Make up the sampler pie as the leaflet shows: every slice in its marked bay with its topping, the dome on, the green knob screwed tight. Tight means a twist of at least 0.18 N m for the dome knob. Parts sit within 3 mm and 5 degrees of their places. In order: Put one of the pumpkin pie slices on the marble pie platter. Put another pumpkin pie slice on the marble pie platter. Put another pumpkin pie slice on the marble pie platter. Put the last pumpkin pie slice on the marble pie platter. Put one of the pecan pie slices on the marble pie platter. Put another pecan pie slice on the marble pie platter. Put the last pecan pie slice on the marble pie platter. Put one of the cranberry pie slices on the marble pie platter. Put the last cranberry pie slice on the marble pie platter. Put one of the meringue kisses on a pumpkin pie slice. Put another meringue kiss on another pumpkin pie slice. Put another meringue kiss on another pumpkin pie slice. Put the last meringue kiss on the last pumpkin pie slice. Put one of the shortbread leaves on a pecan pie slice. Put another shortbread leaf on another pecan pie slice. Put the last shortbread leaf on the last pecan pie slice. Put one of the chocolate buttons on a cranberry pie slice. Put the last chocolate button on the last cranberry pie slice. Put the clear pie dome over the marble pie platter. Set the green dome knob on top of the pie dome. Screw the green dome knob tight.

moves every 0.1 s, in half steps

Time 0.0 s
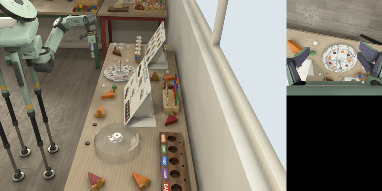C534 R415705681500600500484500599120e348674734

hold
R500494500
R500480500e500482500
R500466500e500466500
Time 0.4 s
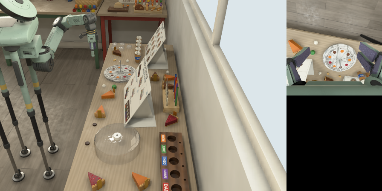C534 R415703681500600500484500599120e348673734

R500462500e498460501
R500472500e498468501
R500486500
hold
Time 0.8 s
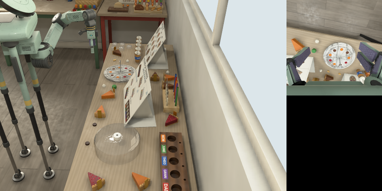C534 R415697681500600500484500599120e348666734

hold
hold
hold
R504506482
R510512460500498500460
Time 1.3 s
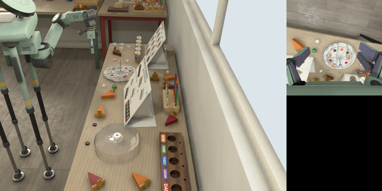C534 R415697680500600500484500599120e349666734

R515518433500484500460
R519524410500466500460e566488475
R521528399500448500460e595512473
R524530393500434500460e600516463
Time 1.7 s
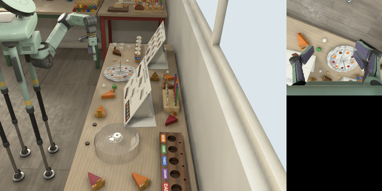C534 R419702664500600500466500594105e364664728

R522528400499428498460e588510458
R520524404499424498460e580508454
R517524414499424498460e575512453
R518524415499424498460e572516450
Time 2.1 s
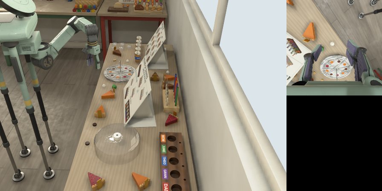C534 R424708640500600501417499556064e382666718

R518522418499424498462e568518448
R516520422499424498500e560514447
R516520422499422498500e557516443
R517520424499424498500e546504442
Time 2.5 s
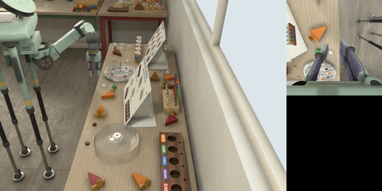C534 R427713625500600501400500508032e397669705

R517522424499424498500e545508440
R517522424499424498500e540506437
R518522421497422500500e542514433
R518522418499422498500e538512431
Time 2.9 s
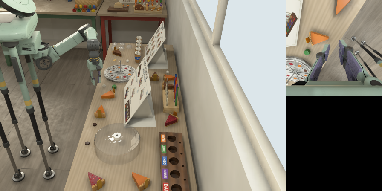C534 R431718606500600500416500446026e406671691

R518522415499422498500e534510423
R519522413499424498500e532516423
R520526404499424498500e529514413
R522528400499428498500e518502405
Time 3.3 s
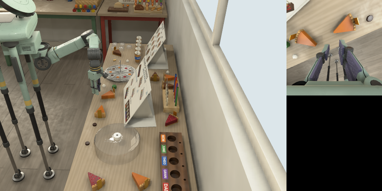C534 R436723586499600500460500408026e413674672

R522528400499436498500
R519524410499448498500
R516518432499468498500
R512512456499486498500
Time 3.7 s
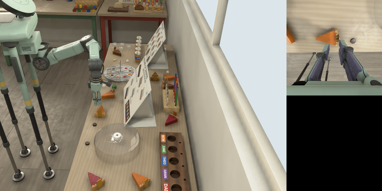C534 R439729568499600501496501400026e415675653

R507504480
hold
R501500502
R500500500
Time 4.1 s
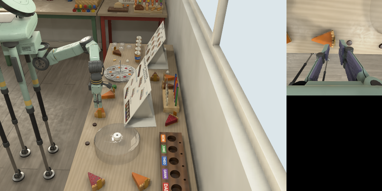C534 R440730564500600500500500400026e415675650

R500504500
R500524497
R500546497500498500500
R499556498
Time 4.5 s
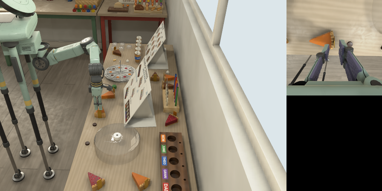C534 R440735563500600500500500400026e416677650

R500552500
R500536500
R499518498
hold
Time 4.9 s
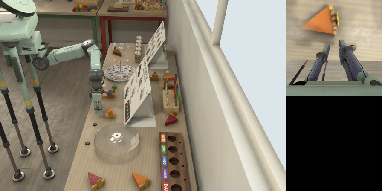C534 R440743563500600500500500400026e418681650

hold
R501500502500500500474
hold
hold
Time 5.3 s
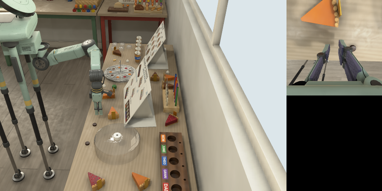C534 R440743563500600500500500400020e418681651

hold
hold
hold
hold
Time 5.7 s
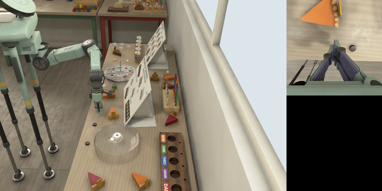C534 R440743563500600500500500400000e418681651

hold
R502482499
R506464498500498500510
R528454497500494500500
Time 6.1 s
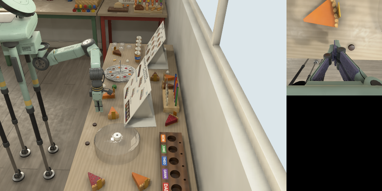C534 R441740563500600500501500400000e417679650

R554456494500486500524
R574472491500478500500
R581488491500474500514
R567498492499482498500
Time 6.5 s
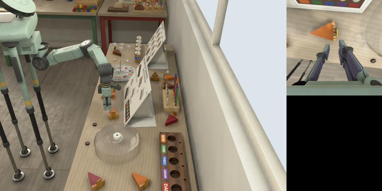C534 R456732561499600500516500401026e416679642

R544502494
R523500497
R507500500
hold
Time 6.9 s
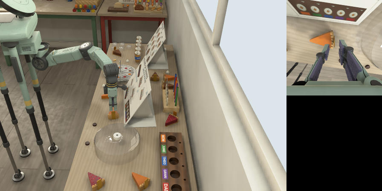C534 R462733561500600500519500402026e416681638

hold
R502518499500498500500
R502538499
R500546500
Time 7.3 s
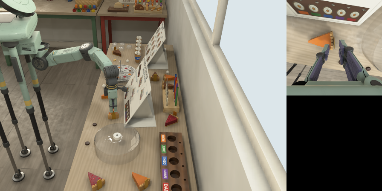C534 R462735561500600500520500402026e416682639

R500540500
R500526500
R500514500
R500504500
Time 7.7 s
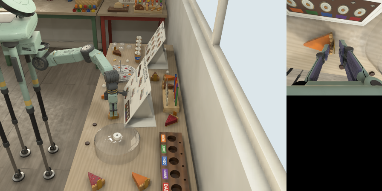C534 R462743561500600500519500402026e417685639

hold
R500500500500500500474
hold
hold
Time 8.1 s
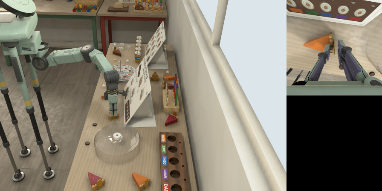C534 R462743561500600500519500402016e417685640

hold
hold
hold
hold
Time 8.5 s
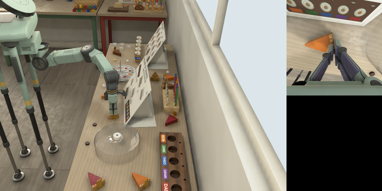C534 R462743561500600500519500402002e417685640

hold
R500480500
R500456503
R498432514500502500500
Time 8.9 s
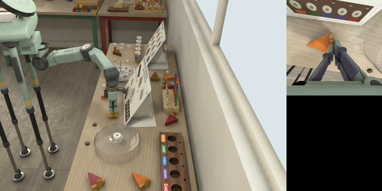C534 R462737561500600500519500402002e417683639

R499422531500504500500
R498428560500506500500
R496446584501508502500
R496468606501510502500
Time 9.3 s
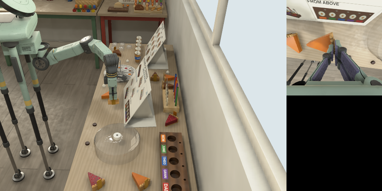C534 R461723576501600499514499401002e415675651

R494486620501512502500
R494494628501514502500
R494498628501514502500
R493502626501514502500
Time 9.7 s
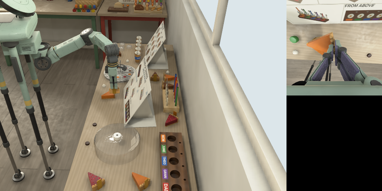C534 R460722603501600499504499400002e412672677

R494502628501514502500
R494502628501516502500
R495502625501516502500
R494502628501514502500
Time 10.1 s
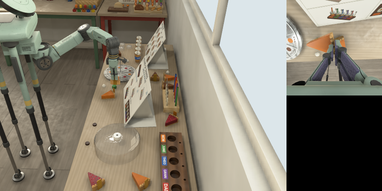C534 R458722631501600499492500400002e403672699

R494500630501512502500e452516582
R493500626501512502500
R494504623501512502500
R496508616501510502500
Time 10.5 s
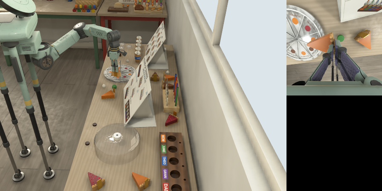C534 R457723659500600499483499401002e391676716

R496514604501506502500
R497522568501504502500
R498524537
R501516514
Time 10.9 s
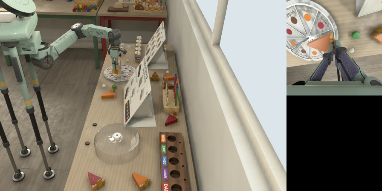C534 R456727673499600500481499402002e383680724

hold
hold
hold
R500516500
R502532499
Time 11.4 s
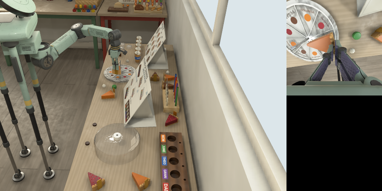C534 R456729672500600500481500402002e384681724

R503538500
R502536499
R500530500
R500522500500500497500
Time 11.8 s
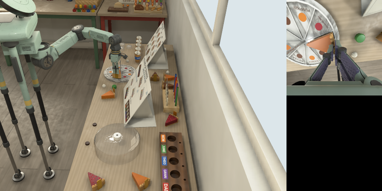C534 R457736672499600500481500402002e384684725

R500512500
R498506501500500500510
hold
hold
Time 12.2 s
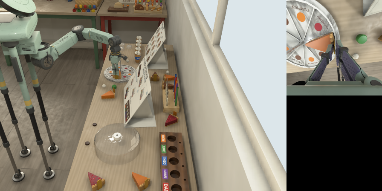C534 R457739673500600500481500402012e384685726

hold
hold
hold
R499480498
R501458494500502500503
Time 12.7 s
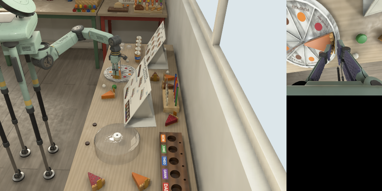C534 R456738673500600500481500402016e384684726

R500446477500510500500
R500448454500520500510
R499468423500540500500
R499490397500558500500
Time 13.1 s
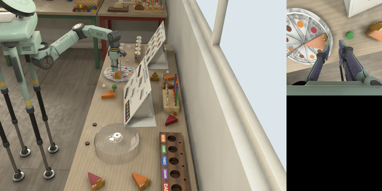C534 R457727665500600500469500405025e388680720

R497508384501570502500
R498518383500574500500
R498524386499566498500
R499522400500550500500
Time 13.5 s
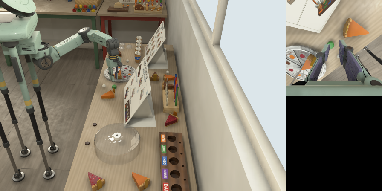C534 R456730637500600500422500437026e401682707

R498516421500532500500
R499510450499512498500
R500506480
R501502494
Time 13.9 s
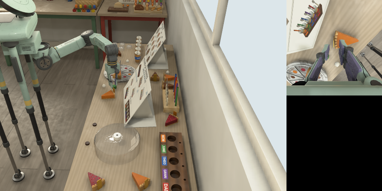C534 R456732625500600500414500450026e407683700

R500500500
hold
R500502500
R501518502
R500536503
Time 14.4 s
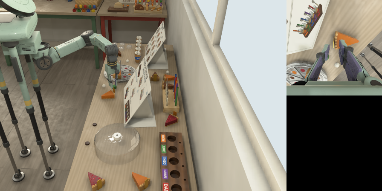C534 R456734625500600500414500450026e407684700

R500542503
R501540502e505526504
R500528500
R500514500
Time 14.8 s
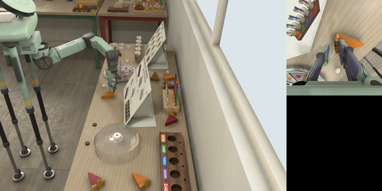C534 R456742625500600500414500449026e407689701

hold
hold
R500500500500500500474
hold
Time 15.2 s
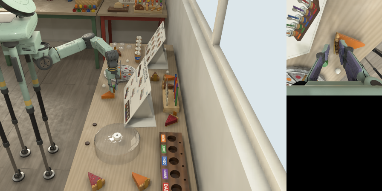C534 R456743625500600500414500449025e407689701

hold
hold
hold
hold
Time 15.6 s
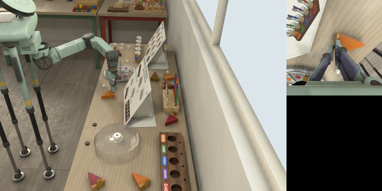C534 R456743625500600500414500449002e407689701

hold
hold
hold
hold
R495482506
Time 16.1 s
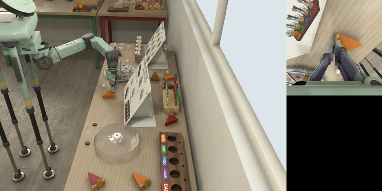C534 R456743625500600500414500449002e407689701

R489466519500496500500
R475458547498478501500
R462458575498458501500
R454462588500438500500
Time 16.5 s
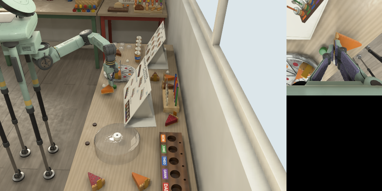C534 R451735635501600499423500436002e400685710

R453470586501424502500
R457476578500420503500
R462478572500420503500
R465480572500416503500
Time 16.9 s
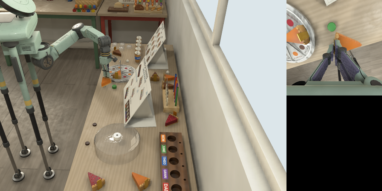C534 R441729652501600499472500404002e384678723

R467482568501416502500
R470482566501420502500e435476530
R471480567500420500500e443504534
R474482568498420501500e446508531
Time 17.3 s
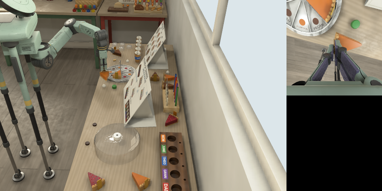C534 R434725667501600500533500406002e370674730

R479482571500418503500e440488523
R484480575501420502500e440474513
R491480577500420500500e447492516
R505486582500422500500e465512517
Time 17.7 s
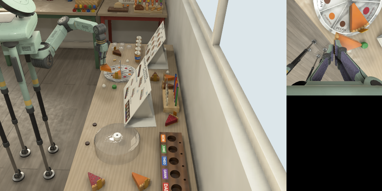C534 R431721684501600500583499444002e357672735

R516498583501424502500e479506509
R518526567501434502500
R514552547502446499500
R508556524502466499500
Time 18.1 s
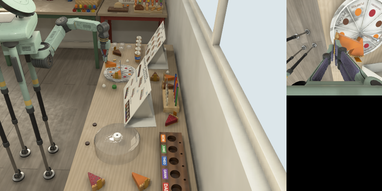C534 R434726699500600500600500491002e353674737

R502546509502484499500
R501524502
hold
hold
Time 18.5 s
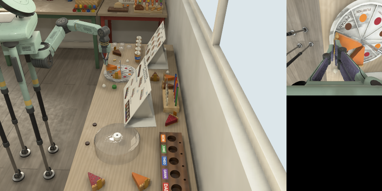C534 R434732700500600501600500498002e352676738

hold
R500514497
R500526497
R500528497497500500500
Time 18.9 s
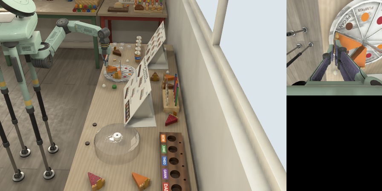C534 R434736699500600500600500498002e353677738

R500520500
R498512501
R500506500502500499510
hold
